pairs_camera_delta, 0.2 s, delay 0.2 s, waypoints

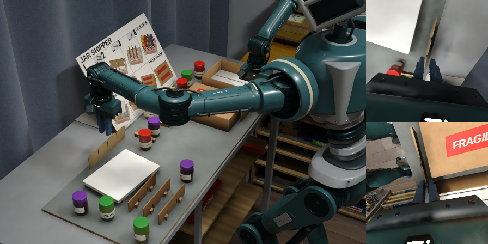R 259 -91 1975, 0 81 59, -86 -29 41, 10. L -249 26 1731, 0 81 58, -87 -28 40, 15. Base. Camera 1120, 0 -82 -58

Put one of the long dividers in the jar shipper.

R: position x=+0 y=-2 z=-1 grip=-10 | L: position x=+0 y=+0 z=+0 rotation rx=-0.2 ry=-0.3 rz=-0.4 | base forward=+0 left=+0 turn_left=+0.0
